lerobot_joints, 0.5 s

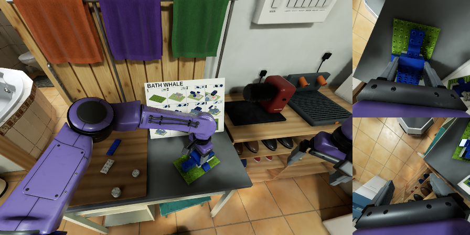R joints 151 95 53 128 44 145 -171, 350 -376 237, 0 0 -100, 50 86 0, 94. L joints 105 1 63 81 -47 -80 44, 475 -66 64, 0 0 -100, 78 62 0, 62. Torso joints 755. Base. Camera 131 6 634, 71 5 -70, 7 -100 0
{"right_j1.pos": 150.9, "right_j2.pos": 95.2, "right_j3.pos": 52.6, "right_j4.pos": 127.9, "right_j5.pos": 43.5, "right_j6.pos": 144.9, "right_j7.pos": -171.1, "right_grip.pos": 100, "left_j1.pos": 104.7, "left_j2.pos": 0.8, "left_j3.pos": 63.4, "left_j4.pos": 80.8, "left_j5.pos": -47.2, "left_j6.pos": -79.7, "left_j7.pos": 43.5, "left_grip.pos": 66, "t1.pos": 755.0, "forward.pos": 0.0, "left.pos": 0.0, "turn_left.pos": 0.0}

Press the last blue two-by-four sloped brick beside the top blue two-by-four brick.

{"right_j1.pos": 150.9, "right_j2.pos": 95.2, "right_j3.pos": 52.6, "right_j4.pos": 127.9, "right_j5.pos": 43.4, "right_j6.pos": 145.0, "right_j7.pos": -171.1, "right_grip.pos": 100, "left_j1.pos": 104.5, "left_j2.pos": 0.9, "left_j3.pos": 63.4, "left_j4.pos": 80.8, "left_j5.pos": -47.0, "left_j6.pos": -79.8, "left_j7.pos": 43.4, "left_grip.pos": 82, "t1.pos": 755.3, "forward.pos": 0.0, "left.pos": 0.0, "turn_left.pos": 0.0}
